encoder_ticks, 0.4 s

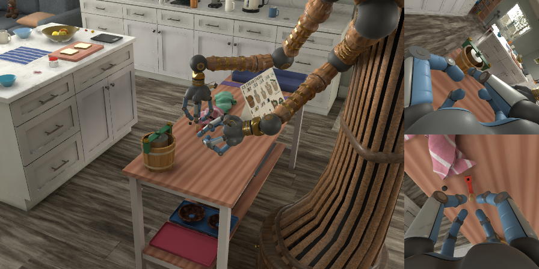R joints 72 32 -85 93 32 -95 -67, 602 -368 732, 0 0 -100, 12 99 0, 37, tips 0 -28 179, 28 0 179, 0 28 179, -28 0 179. L joints 78 -59 -39 116 48 -52 76, 589 25 861, 92 -25 -31, 30 -8 95, 15, tips 0 0 178, 34 0 132, 0 -34 132, -34 0 132. Torso joints 416. Base. Camera 615 1502 1714, -2 -87 -50, -100 1 2
2863,2413,1080,3103,2410,969,1283,37,0,-28,179,28,0,179,0,28,179,-28,0,179,2935,1376,1602,3365,2596,1459,2909,15,0,0,178,34,0,132,0,-34,132,-34,0,132,416,0,0,2048

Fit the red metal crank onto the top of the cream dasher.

2858,2408,1076,3075,2405,995,1271,28,0,-23,177,20,0,176,0,20,176,-19,0,176,2935,1376,1602,3365,2596,1459,2909,14,0,0,178,34,0,133,0,-35,132,-34,0,132,416,0,0,2048
